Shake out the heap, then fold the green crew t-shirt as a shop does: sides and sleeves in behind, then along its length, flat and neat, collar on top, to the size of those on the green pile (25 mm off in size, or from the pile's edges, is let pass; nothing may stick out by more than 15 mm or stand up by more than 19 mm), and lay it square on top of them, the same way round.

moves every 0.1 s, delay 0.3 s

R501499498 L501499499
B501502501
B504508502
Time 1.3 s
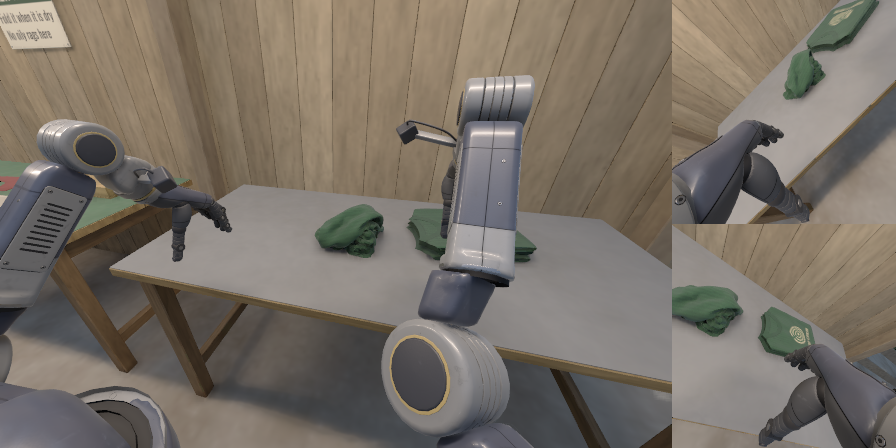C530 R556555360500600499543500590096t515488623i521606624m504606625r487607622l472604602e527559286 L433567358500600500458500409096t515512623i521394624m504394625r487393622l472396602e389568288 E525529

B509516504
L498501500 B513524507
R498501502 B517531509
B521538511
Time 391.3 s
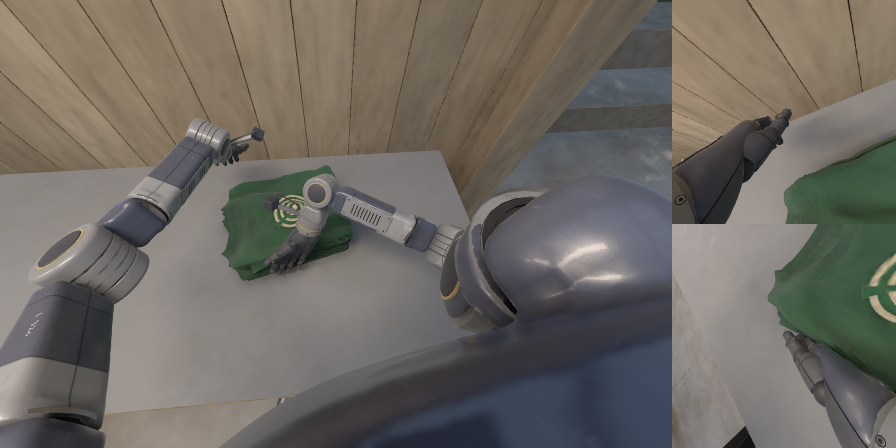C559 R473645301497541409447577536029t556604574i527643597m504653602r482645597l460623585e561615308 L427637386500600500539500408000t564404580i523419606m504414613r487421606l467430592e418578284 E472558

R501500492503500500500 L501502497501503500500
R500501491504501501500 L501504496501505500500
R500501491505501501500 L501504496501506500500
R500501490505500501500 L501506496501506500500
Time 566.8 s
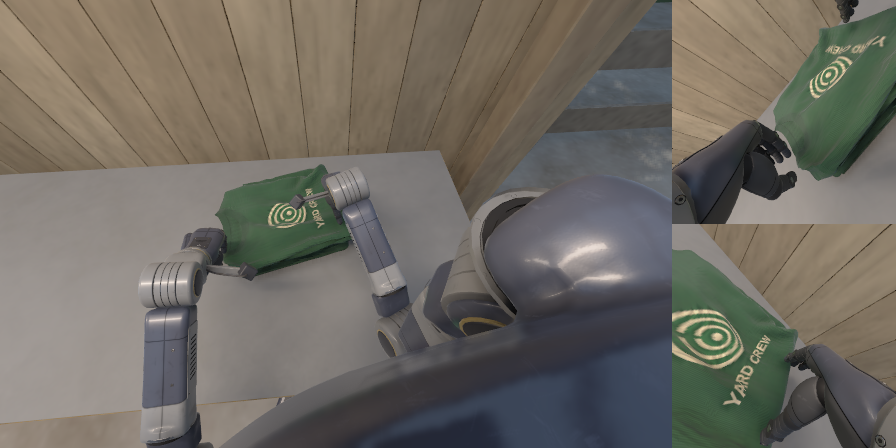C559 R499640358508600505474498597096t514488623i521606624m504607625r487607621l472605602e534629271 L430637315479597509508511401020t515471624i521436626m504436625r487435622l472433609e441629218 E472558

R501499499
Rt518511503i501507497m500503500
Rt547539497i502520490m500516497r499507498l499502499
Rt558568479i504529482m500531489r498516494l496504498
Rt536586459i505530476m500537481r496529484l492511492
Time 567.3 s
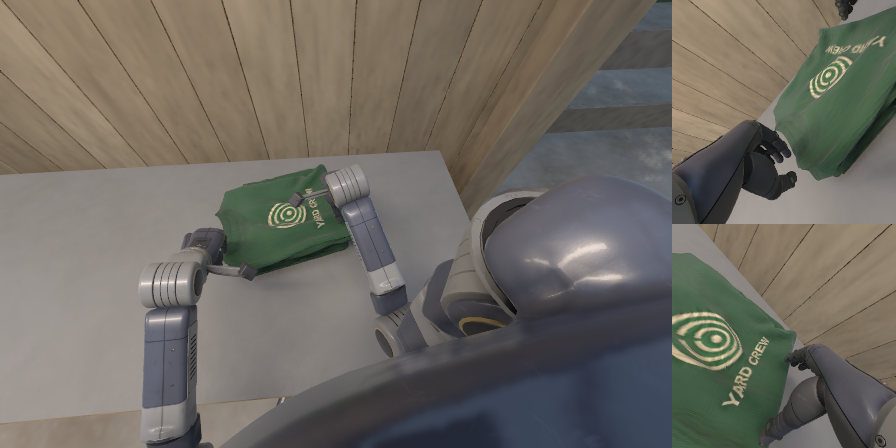C559 R499639358508600504474498597096t515488623i521606624m504607625r487607621l472605602e533629271 L430637315479597509508511401020t515471624i521436626m504436625r487435622l472433609e441629218 E472558

Rt495579455m500524485r497524485l490516485
Rt477549471m500512491r498515489l493512488
Rm500507493r499508492
Rt490506498r499506494l498503496
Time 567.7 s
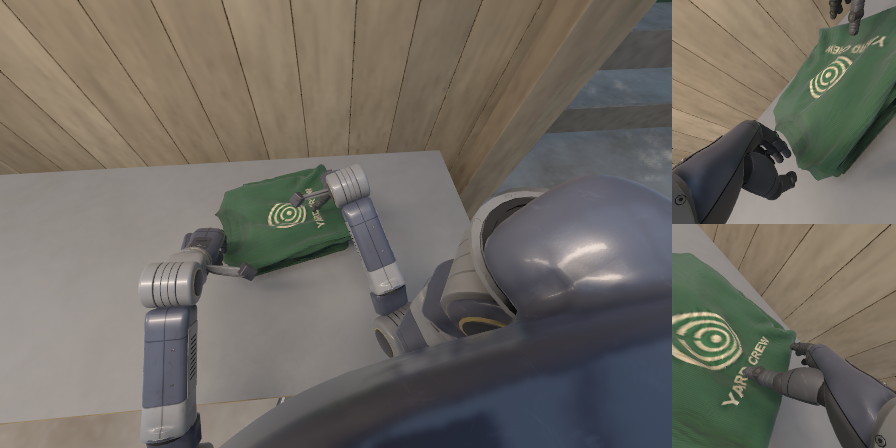C559 R499639358508600504474498597067t579554604i525634607m504639615r485625614l468609599e533629271 L430637315479597509508511401020t515471624i521436626m504436625r487435622l472433609e441629218 E472558

R499500500501501500500t496502499m500502497r499504495
R493500506503502501500l499503496
R487501512506504502500r500502497
R481503518510506504500r500503497
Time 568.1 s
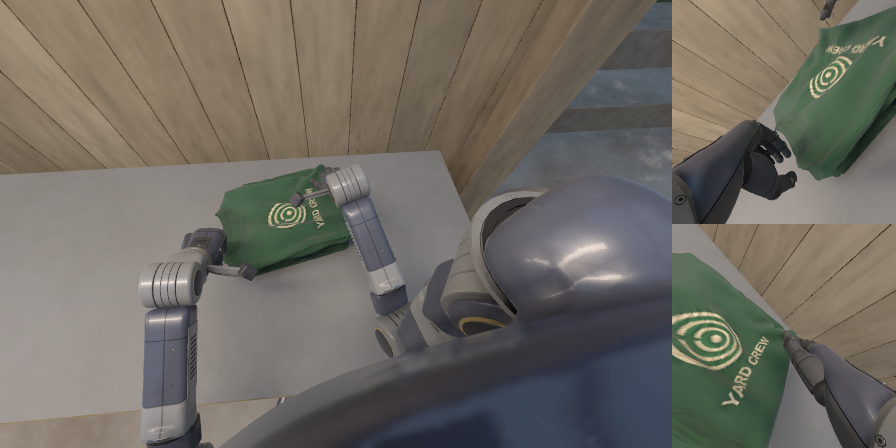C559 R499639358508600504474498597029t557603575i526640601m504653603r483643600l461619590e533629271 L430637315479597509508511401020t515471624i521436626m504436625r487435622l472433609e441629218 E472558

R478506522513508505500
R479510522514510505500
R483514520514510505500i500503496r500502498
R488518517514509505500r500501499
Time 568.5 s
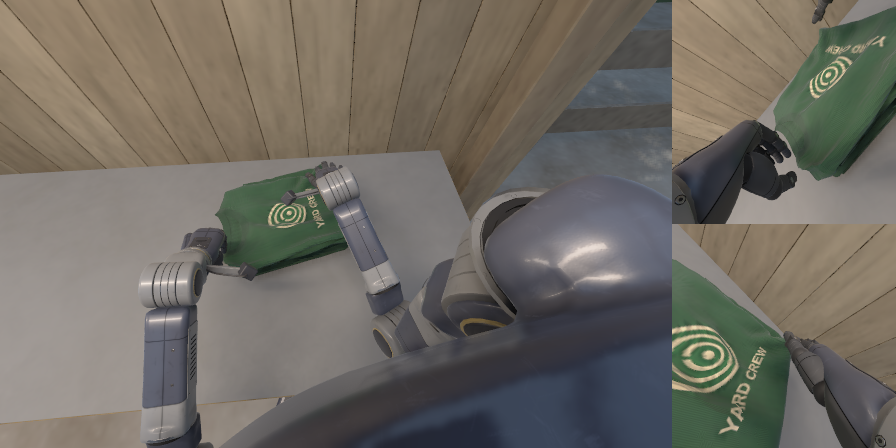C559 R494640363505599513480488597028t555604574i527640601m504653602r483644599l461619590e532628272 L430637315479597509508511401020t515471624i521436626m504436625r487435622l472433609e441629218 E472558

R492520514513508505500r500501499
R495522510508504503500
R499522506
R501514503
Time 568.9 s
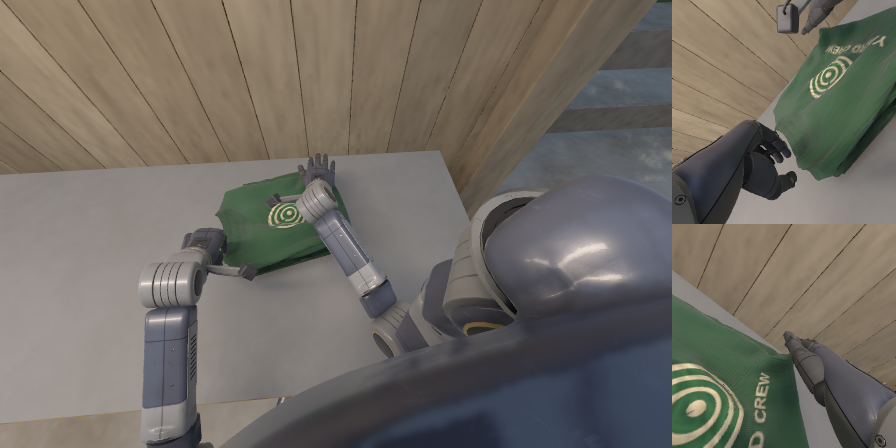C559 R486646374502594533496467594028t555604574i526640601m504653602r482646597l461619590e532628271 L430637315479597509508511401020t515471624i521436626m504436625r487435622l472433609e441629218 E472558

hold
hold
hold
hold
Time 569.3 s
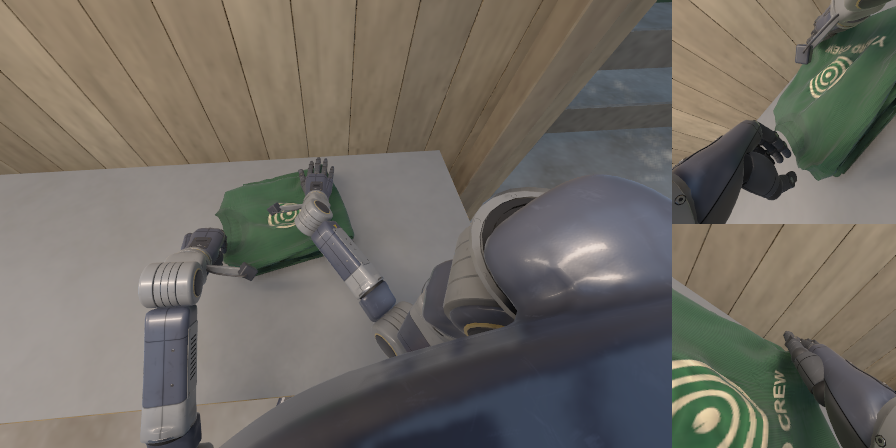C559 R484655377501592539500461592028t555604574i526640601m504653602r482647596l461619590e533629271 L430637315479597509508511401020t515471624i521436626m504436625r487435622l472433609e441629218 E472558

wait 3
R501500501
R501502502
R501504503
R501505504
R502507504l499503497
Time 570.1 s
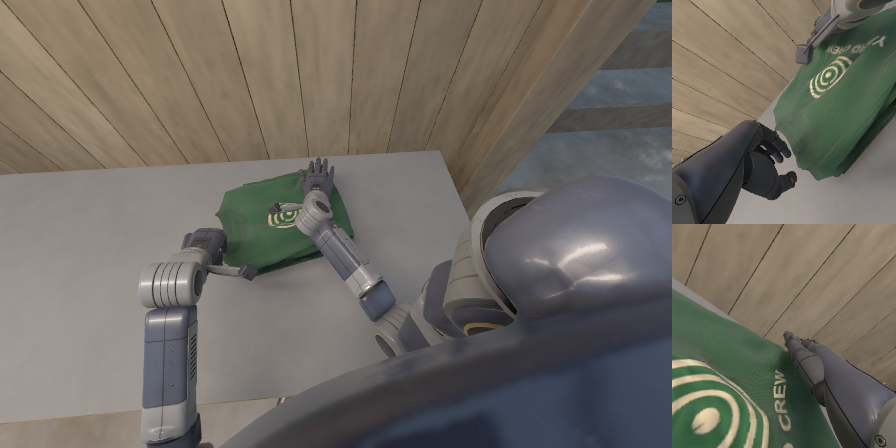C559 R485655377500592539500461592028t555604574i526640601m504653602r482647596l461620589e533629271 L430637315479597509508511401020t515471624i521436626m504436625r487435622l472433609e441629218 E472558

R503508504
R502508505500501501500
R502508505l500502497
R502508504
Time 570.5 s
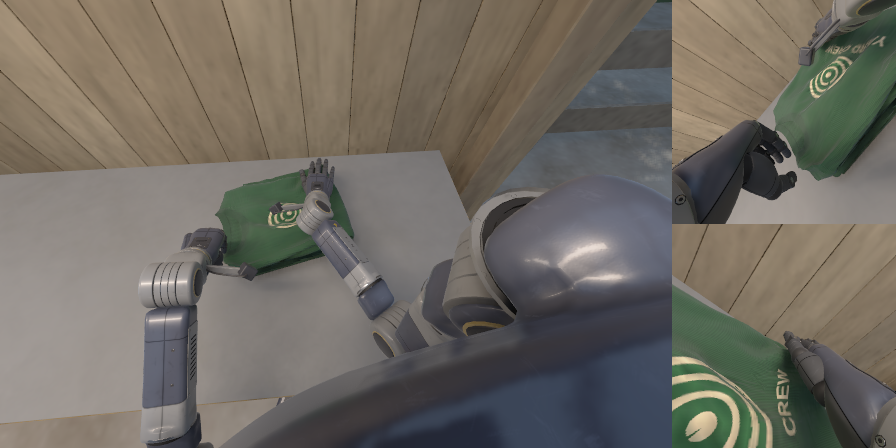C559 R485657379500592539500461592028t555604574i526640601m504653602r482647596l461620589e532628272 L430637315479597509508511401020t515471624i521436626m504436625r487435622l472433609e441629218 E472558

R502508503l500500499
R501507503
R501507503
R502506503
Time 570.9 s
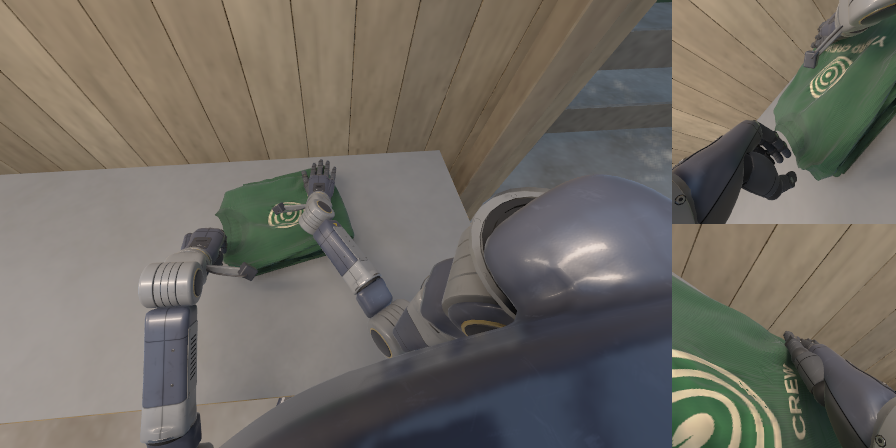C559 R486661382500592539501461592028t555604574i526640601m504653602r482647596l460623585e531628272 L430637315479597509508511401020t515471624i521436626m504436625r487435622l472433609e441629218 E472558

R501504501
hold
R500500499t501500500
hold
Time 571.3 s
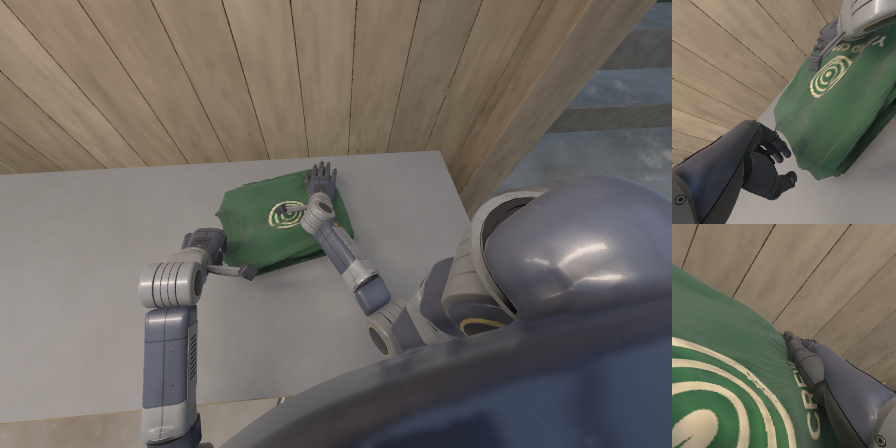C559 R486664383500592539501461592028t555604574i526640601m504653602r482647596l460623585e530628273 L430637315479597509508511401020t515471624i521436626m504436625r487435622l472433609e441629218 E472558

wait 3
R501500499
R501501499
hold
hold
R500501500t499500501i501504495
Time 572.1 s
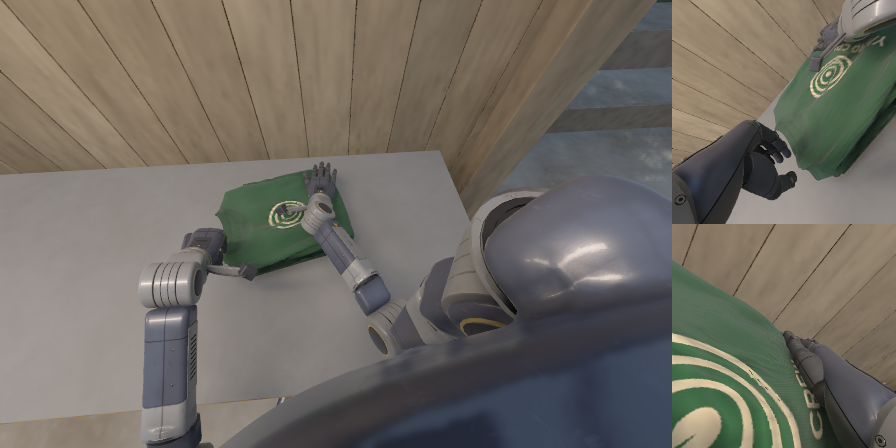C559 R486665383500592539501461592028t556604574i526641601m504653602r482647596l460623585e530628273 L430637315479597509508511401020t515471624i521436626m504436625r487435622l472433609e441629218 E472558

Ri501504494
R501501499i501504494
R501501499t501499500i500501498
R500501499
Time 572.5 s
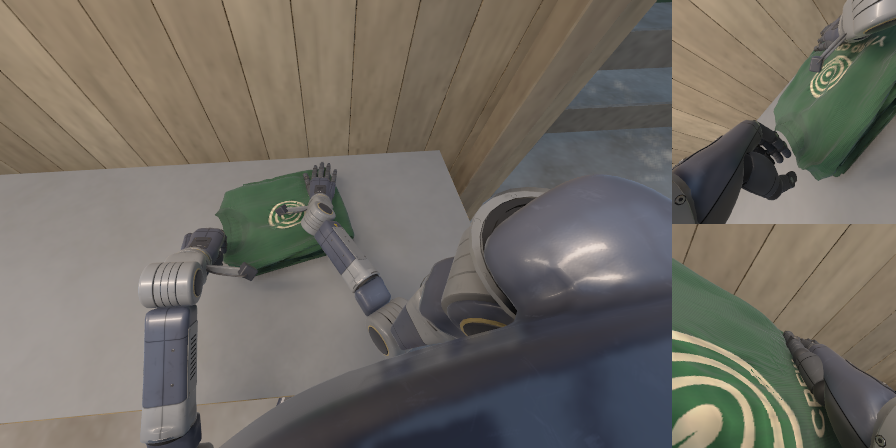C559 R486665383500592539501461592028t556604574i526641600m504653602r482647596l460623585e530628273 L430637315479597509508511401020t515471624i521436626m504436625r487435622l472433609e441629218 E472558

R500502499t501500500i500502497
Ri500501497
Ri500502497
Ri500502496
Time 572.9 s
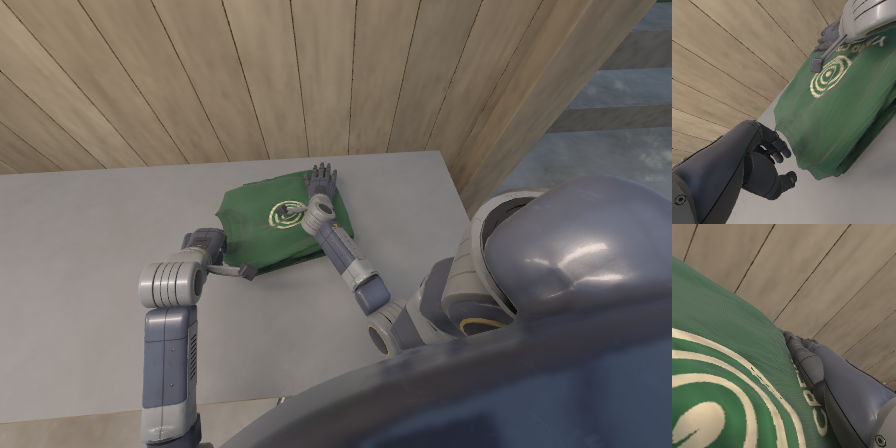C559 R486666383500592539501461592029t555604574i527641600m504653602r482647596l460623585e530628273 L430637315479597509508511401020t515471624i521436626m504436625r487435622l472433609e441629218 E472558

Ri500503495
Ri500503494r500499500
Ri500503493
R501500500i500503493m500500501r500498501
Rt499500500i500501500r500499501
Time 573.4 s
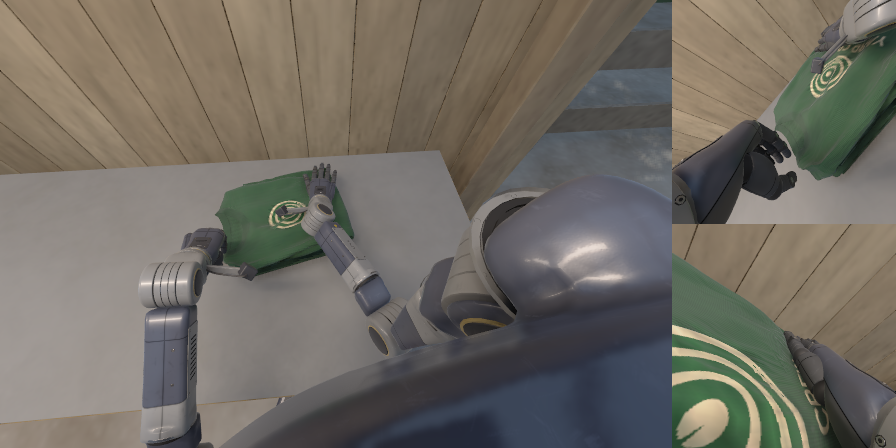C559 R486666383500592539501461592029t556604574i527641600m504653602r482647596l460623585e530628273 L430637315479597509508511401020t515471624i521436626m504436625r487435622l472433609e441629218 E472558

Ri500501500
Ri500499503
Ri500498503
hold
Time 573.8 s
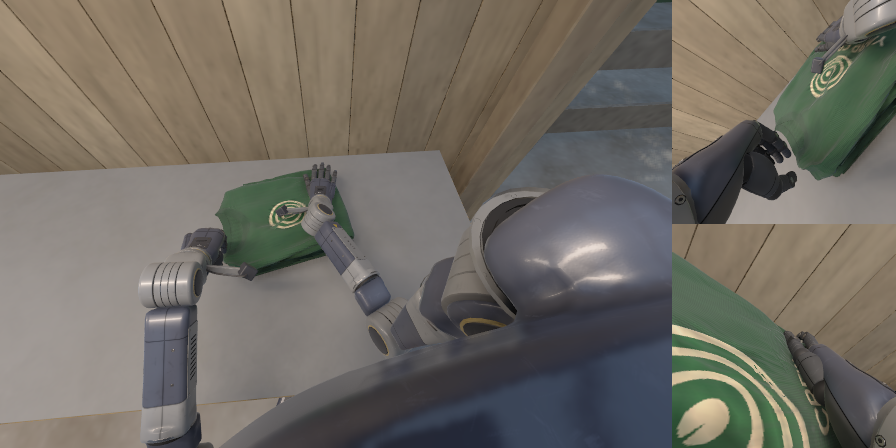C559 R486666383500592539501461592031t556604574i527645593m504654602r482645597l460623585e530628273 L430637315479597509508511401020t515471624i521436626m504436625r487435622l472433609e441629218 E472558

R500497499
R500493499
R500488499t501500500
R501484499500499499500
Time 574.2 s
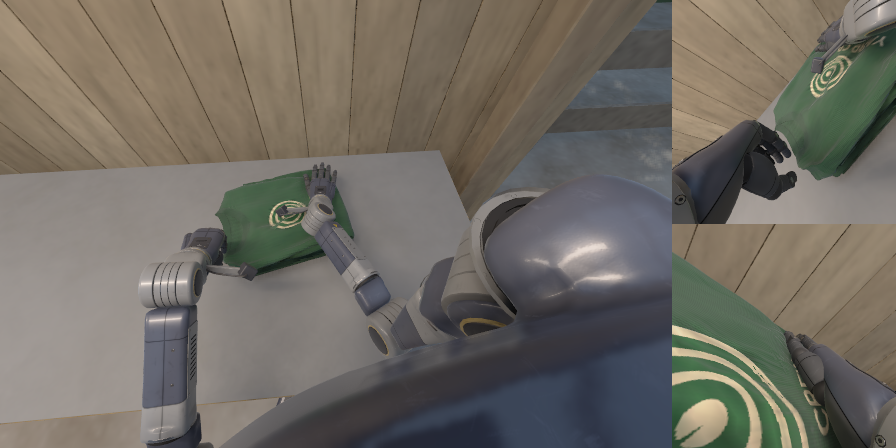C559 R486666384500592539501461592030t555604574i527644597m504654602r482645597l460623585e530628273 L430637315479597509508511401020t515471624i521436626m504436625r487435622l472433609e441629218 E472558

R500483499
R500483500
R500485500t499500500
R501489499
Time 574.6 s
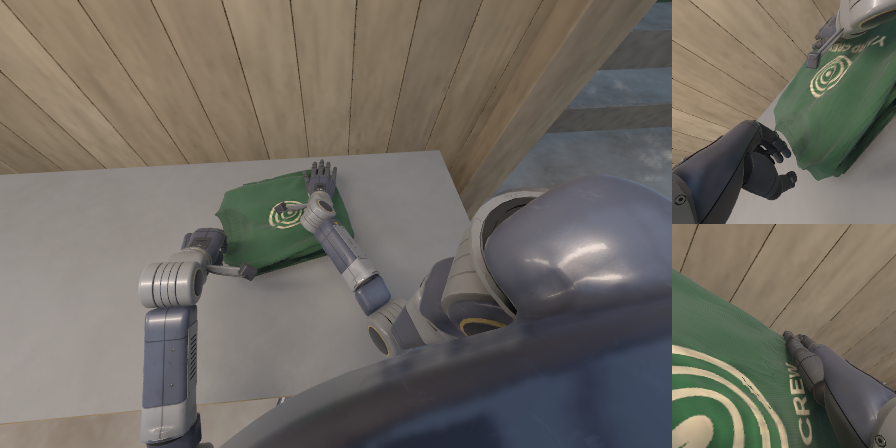C559 R486662383500592539500461592030t556604574i527643597m504653602r482645597l460623585e530628273 L430637315479597509508511401020t515471624i521436626m504436625r487435622l472433609e441629218 E472558

R501493499
hold
hold
hold
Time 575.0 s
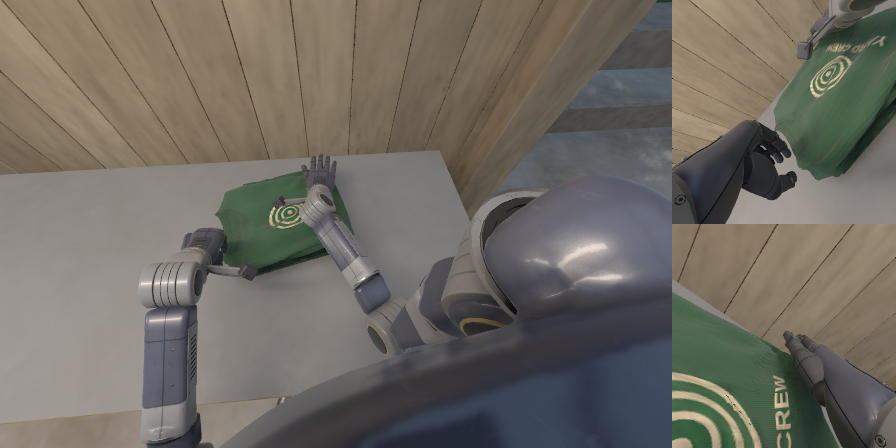C559 R486656383500592539500461592029t555604574i527643597m504653602r482645597l460623585e530628273 L430637315479597509508511401020t515471624i521436626m504436625r487435622l472433609e441629218 E472558

R502493498499499500500 L499499505t500502500i500498499m500498500r500498500l500498500
R504486496497498500500 L497497512500499500500
R506478495495498500500 L494496520500497500500i500498500
R507472494494497499500 L493496527500496500500
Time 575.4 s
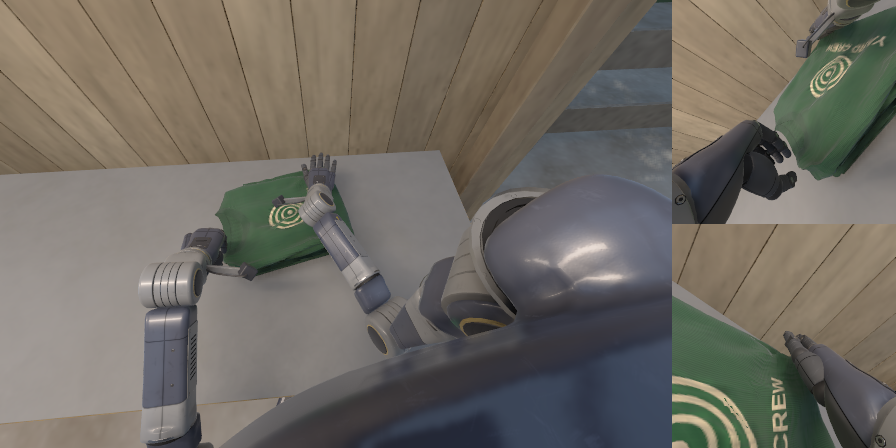C559 R486655383500592539500461592030t555604574i527643597m504653602r482645597l460623585e529628274 L430637316479597509508511401020t515471624i521436626m504436625r487435622l472433609e441629218 E472558

R508469494492496499500m500500499 L492496533499496500500
R507469494491496499500 L493496538499496500500
R506474495490496499500 L493497539500496500500
R504481497490496499500 L494498539500495500500
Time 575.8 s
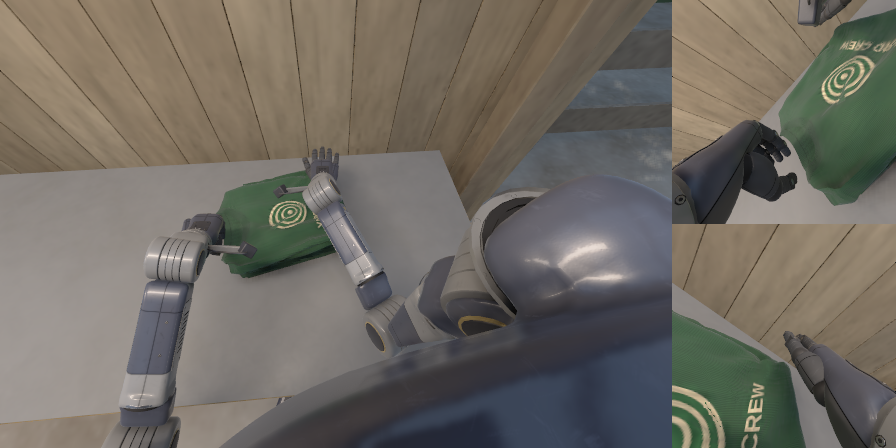C559 R489645381500595531496469595030t555604574i527643597m504653603r482645597l460623585e529628274 L428636326478597507512510401024t515473624i521433625m504434625r487433622l472431609e426625227 E472558

R502488499490496498500 L494499540500495500500
R501493500491496498500 L495501541500495500500
R500495501491495498500 L496504544500495500500
R499496502490495497500 L496507546500495501500e502475539
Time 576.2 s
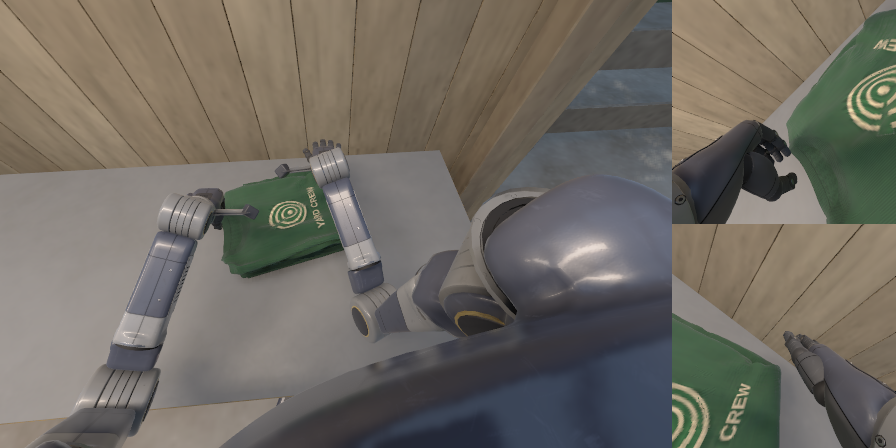C559 R491635379500599517489483598030t555604574i527643597m504653602r482645597l460623585e522626280 L424635343478598504519508402024t515473624i521433625m504434625r487433622l472431609e416617245 E472558

R498497502490496497500 L496510543500495501500
R497497502491496498500 L496513536501495500500
R497497502492496498500 L498516524501496500500
R497498501493496498500 L499517512
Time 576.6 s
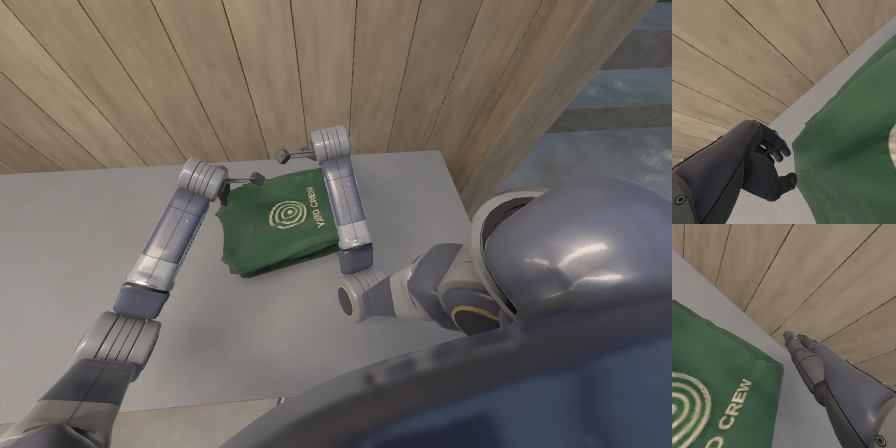C559 R490633379503600502482499598030t555604574i527643597m504653602r482645597l460623585e515622288 L422637363478597501527507404024t515473624i521433625m504434625r487433622l472431609e416606262 E472558

R497499501495497499500 L499517504500499500500
R498499501497499499500 L499515500
R499499499498499499500 L500509498
L500503498
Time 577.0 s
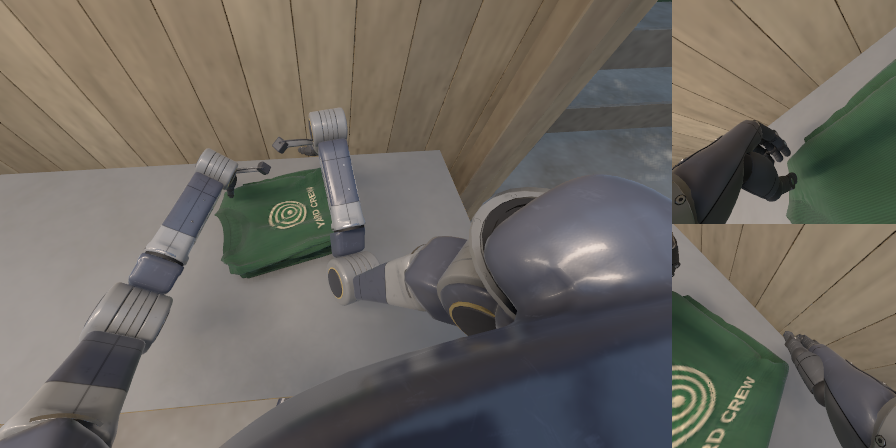C559 R489632380506599490476511596030t555604574i527643597m504653601r482645597l460623585e510617294 L422644373478598500532507405024t515473624i521433625m504434625r487433622l472431609e420600271 E472558

hold
hold
Rt503498501i500499502m500500501
Rt519481512i498491510m500494507r500498502l500500501
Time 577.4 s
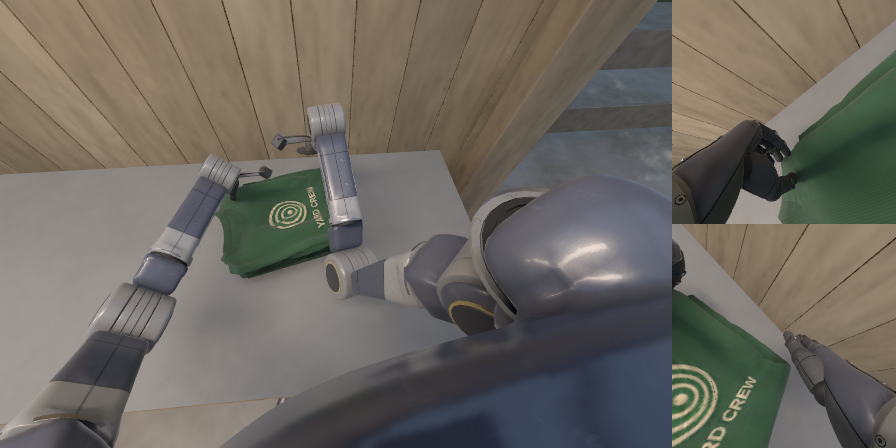C559 R489632380507599487475514596030t555604574i527643597m504653601r482645597l460623585e509616296 L422647373478598499532507406024t515473624i521433625m504434625r487433622l472431609e422601272 E472558

Rt522453530i497482517m500481516r502490510l502498503
Rt499425544i496473520m500466520r504477518l505493509
Rt456411539i496474516m500466515r504471519l509487513
Rt446430520i497482510m500477508r503480511l509485513
Rt460460503i499490504m500486502r501485506l506490508
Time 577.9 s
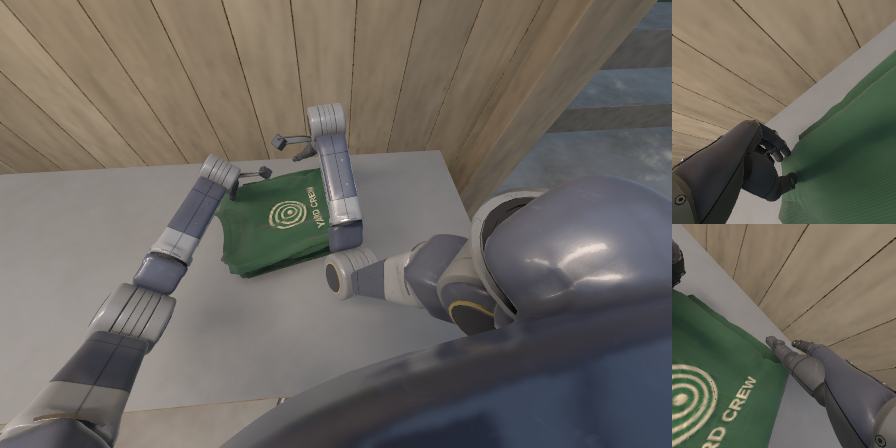C559 R489632380507599488475514596047t576573595i524630611m504640614r484638604l461622587e509616296 L421648373478598499532507406024t515473624i521433625m504434625r487433622l472431609e422601271 E472558

Rt483482497l503494504
Rt490494498r500495502
hold
L501501498
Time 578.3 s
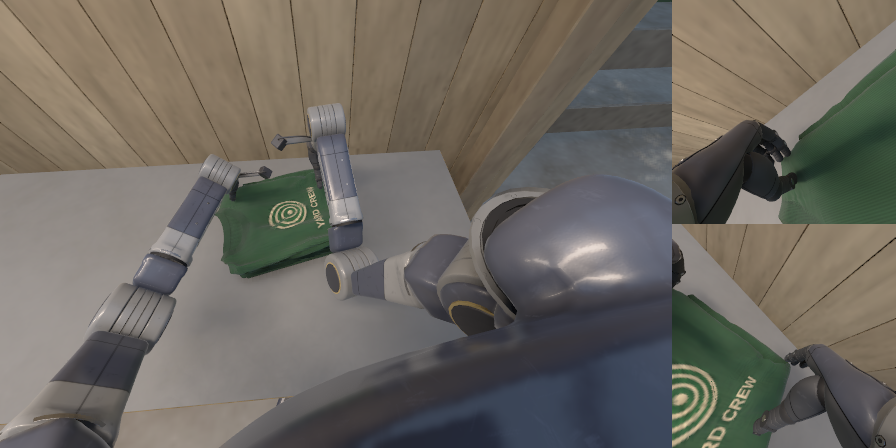C559 R489632380507599488475514596096t523492624i521605625m504608625r487610620l471606601e509616296 L421648373478598499532507406024t515473624i521433625m504434625r487433622l472431609e422601271 E472558

L501505497
L501507496501500501500
L501508497
L501507498
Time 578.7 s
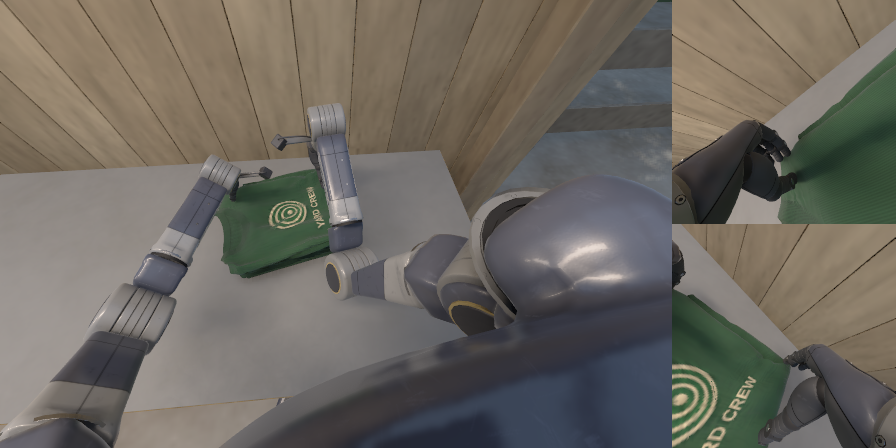C559 R489632380507599488475514596096t516488623i521602626m504606625r487607621l472604602e509616296 L422648373478598499532507406024t515473624i521433625m504434625r487433622l472431609e422601271 E472558

L500507498
L499506498i500501500
L499505498
L499504498t502501501
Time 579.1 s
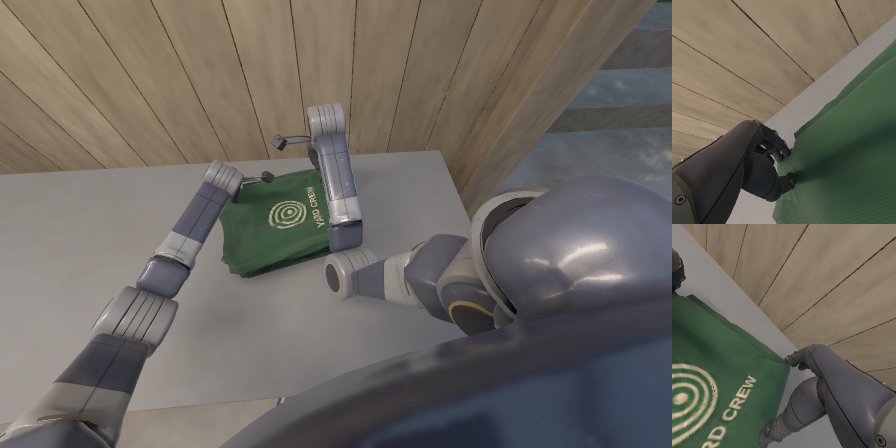C559 R488632380507599488475514596096t516488623i521602626m504606625r487607621l472604602e509616297 L422650373477597501532508406024t514472624i521433625m504434625r487433622l472431609e422603271 E472558

hold
hold
hold
Lt502501500
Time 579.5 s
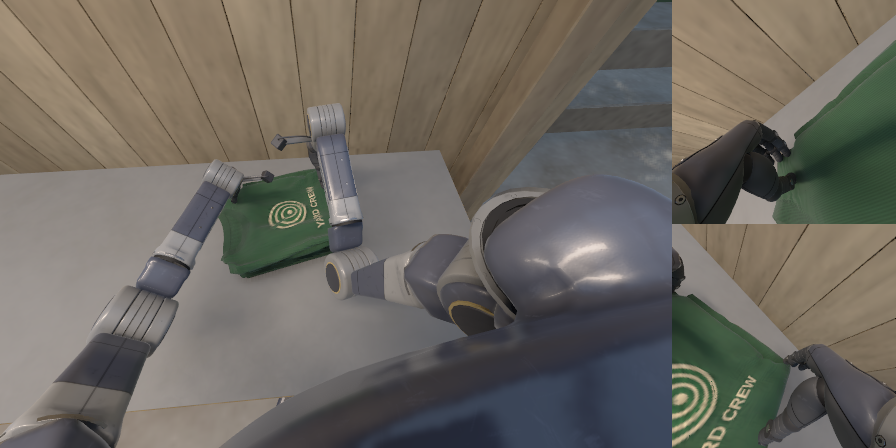C559 R488632380507599488475514596096t516488623i521602626m504606625r487607621l472604602e509616297 L422650373477597500532508406024t514473624i521434626m504434625r487433622l472431609e422602271 E472558

Lt502498500i500504499m500502500r500503500l500503500
Lt501495500i500506500m500504501r500505500l500505500
L500503497r500505500l500505500
Lt501495500i500505500m500505500r500505500l500505500
L499503498t501494500i500507500m500506500r500505500l500505500
Lt501493500m500506500r500505500l500505500
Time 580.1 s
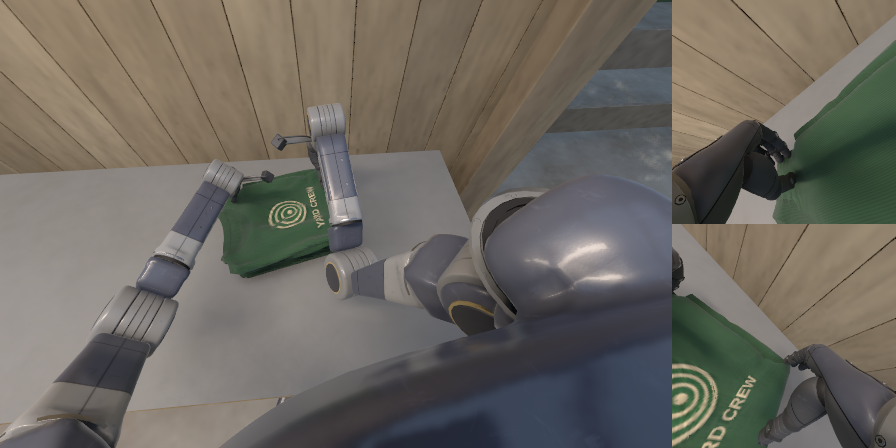C559 R488632380507599488475514596096t516488623i521602626m504606625r487607621l472604602e509616297 L422650373477597500532508406020t514471625i521437626m504437625r487437622l472435609e422602271 E472558

Lt501493499i500508499m500506499r500505500l500505500
L499503498t501492500i500509499m500506500r500505500l501505500
L500502498t501493499i500505499m500505500r500505500l501505500
Lt501493499i500503498m500505500r500506500l500505500
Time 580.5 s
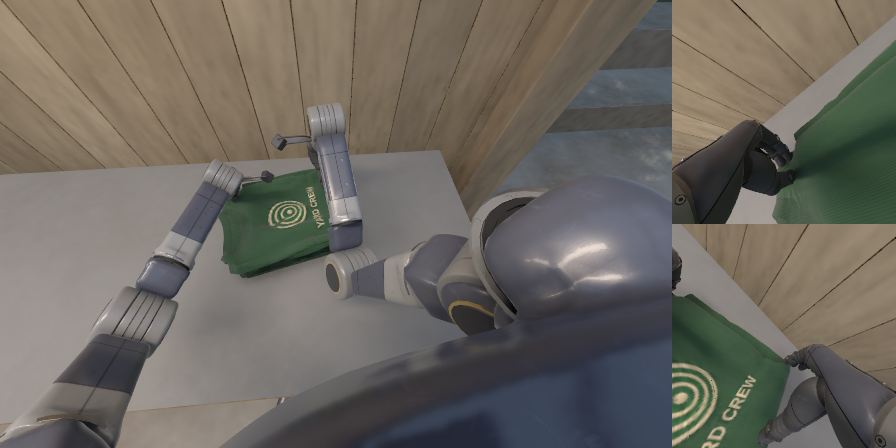C559 R488632380507599488475514596096t516488623i521602626m504606625r487607621l472604602e509616297 L422650373477597501532508406010t514467625i521441627m504443626r487443622l472441609e422603271 E472558

Lt501491499m500506499r500506500l500505500
Li500502499l500504500
L500502498t502487495i499509497m500504497
Lt504473488i499517494m501509495
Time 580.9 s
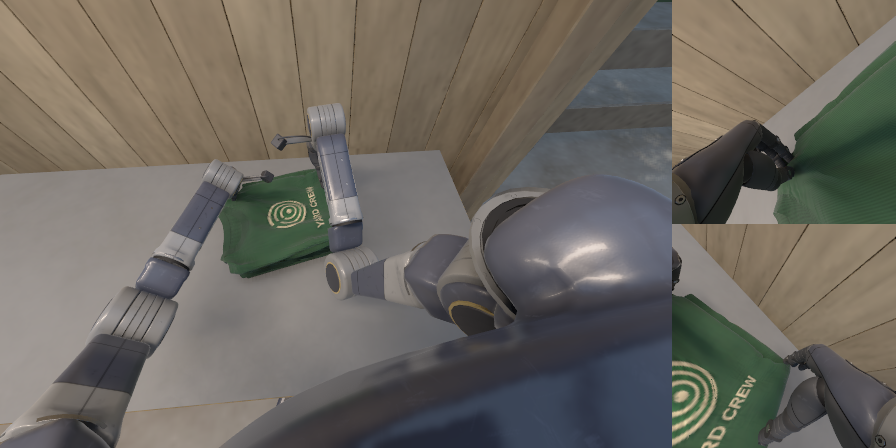C559 R489632380507599488475514596096t516488623i521602626m504606625r487607621l472604602e509616297 L422650372477597501532508406001t514462625i521443626m504448626r487450622l472448609e422603270 E472558

Lt506461478i498524490m502513493
Lt506461478
hold
Li498523489
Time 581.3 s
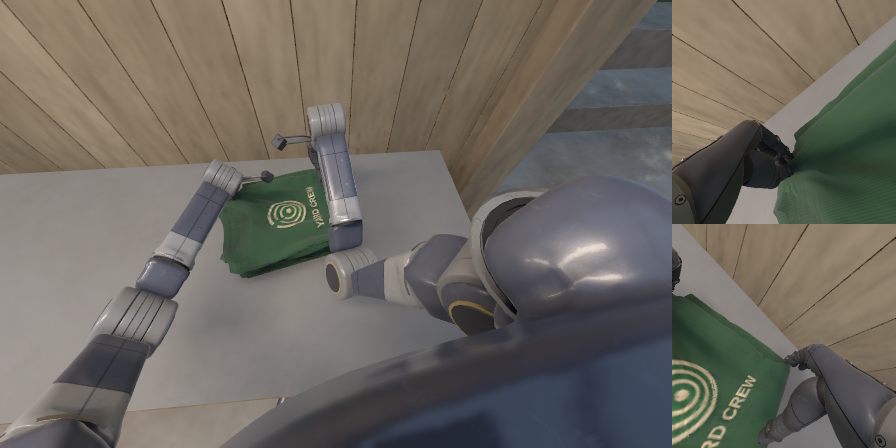C559 R489632380507599488475514596096t516488623i521602626m504606625r487607621l472604602e509616297 L422650373477597501532508406000t515460625i522445626m503449626r487453622l472451609e422603271 E472558

L500503498t506461478
hold
Li499524489
hold
hold
Lt506460478
hold
hold
L499502498
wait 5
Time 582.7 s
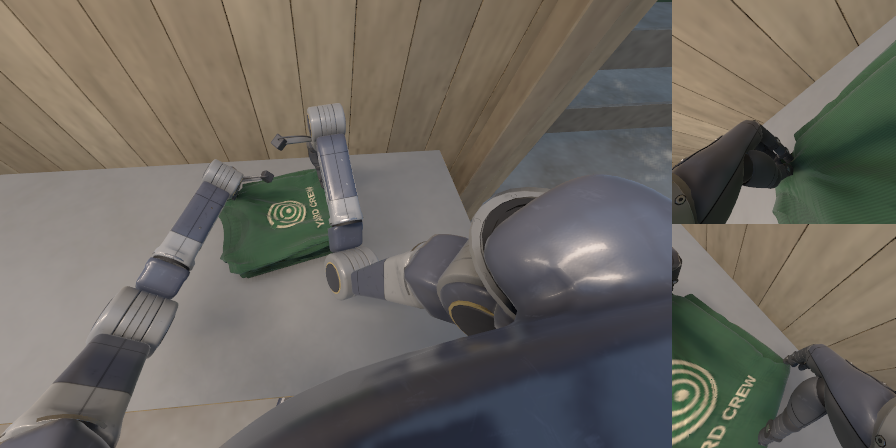C559 R488632380507599488475514596096t516488623i521602626m504606625r487607621l472604602e509616297 L422650373477597501532508406000t514460625i520445626m502451626r487453622l472451609e422603271 E472558

L500495495499500499500
L501488492
L502485492501505499500
R500499499 L502486492504510499500
L502488491505511500500
L503491491505512500500
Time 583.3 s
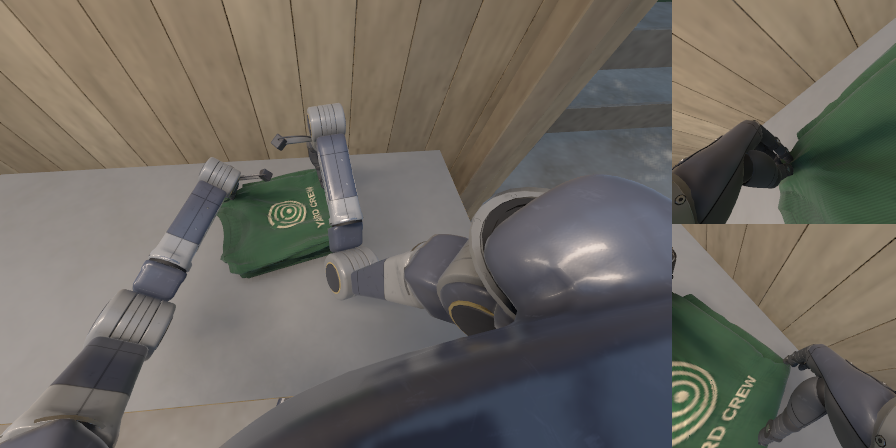C559 R489632380507599487475514596096t516488623i521602626m504606625r487607621l472604602e509616296 L422647371478598500531507405000t514460625i520445626m502451626r487453622l472451609e421603269 E472558

L502493493505512500500
L501495495505511499500
L501497497504509499500m503511494
L501498498503507500500
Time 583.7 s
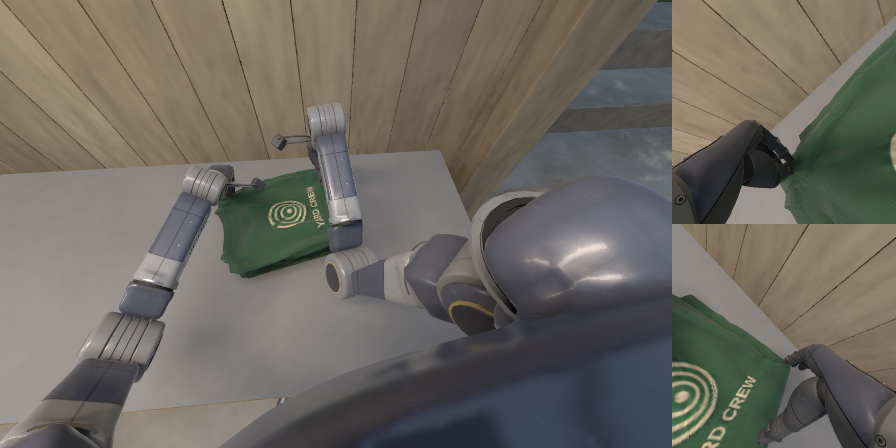C559 R489632380507599488475514596096t516488623i521602626m504606625r487607621l472604602e509616297 L423642368480597511514514402000t514459625i520445626m502451625r487453622l472451609e417607262 E472558

L500499498502504500500t506464479i498526488
hold
hold
hold
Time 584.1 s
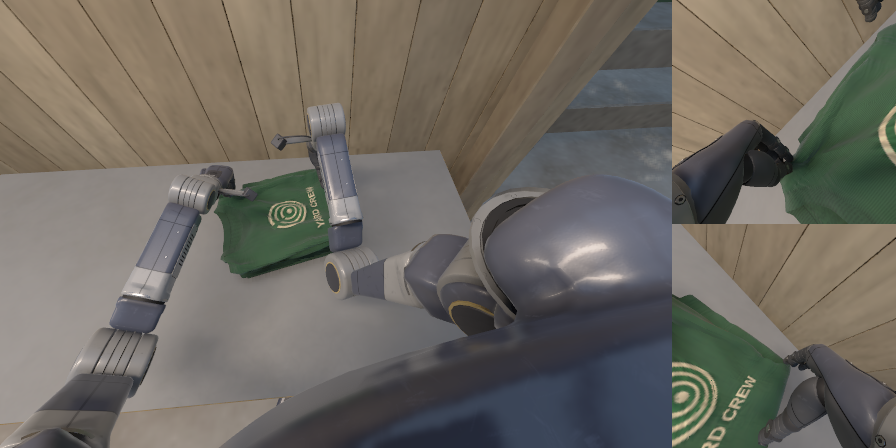C559 R489632380507599488475514596096t516488623i521602626m504606625r487607621l472604602e509616297 L424641367482597519502519402000t514456624i521444627m505456623r487453622l472451609e415610257 E472558

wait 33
R499499499 L502498498501502500500
R497499498 L503496497502505499500
R495499497 L503494495502508499500
R493500497 L504493493503511498500
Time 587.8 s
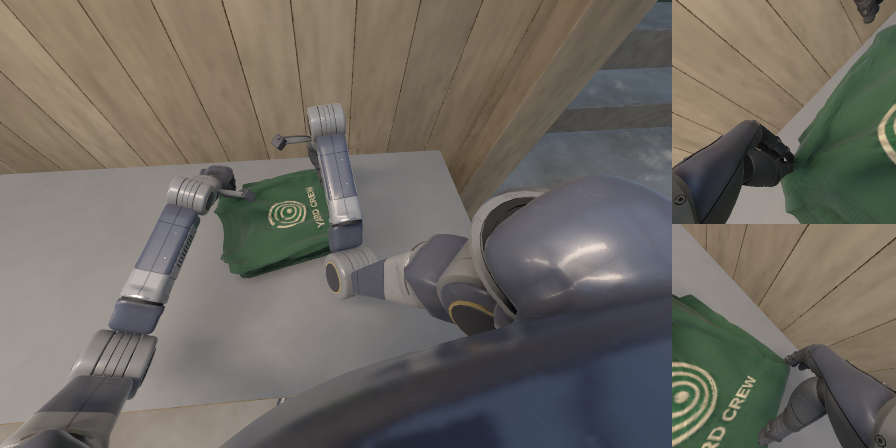C559 R489632380507599488475514596096t516488623i521602626m504606625r487607621l472604602e509616297 L423641367482597519502520402000t515456624i523444627m506456623r487453622l472451609e415610256 E472558

R491499497 L505492492504513497500
R491499496 L505491491504514497500e488498489
R491499496500501501500 L506491491504515497500
R490499496 L506491491505515497500
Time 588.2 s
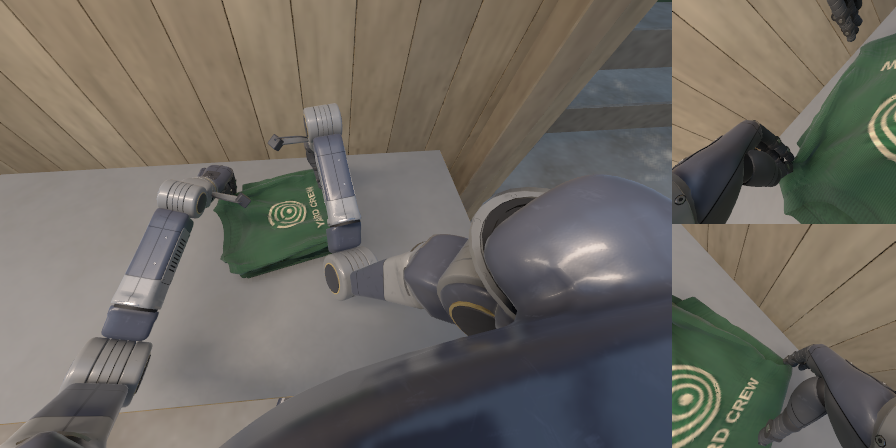C559 R486632379507599487475514596096t516488623i521602626m504606625r487607621l472604602e508616296 L425639366487596524491523403000t515456624i523444627m506456623r487453622l472451609e413611253 E472558

R490499497 L506492491505515497500
R491500497 L506494491504515497500
R491500496 L506495491504515497500
R491500496 L506496490504515496500
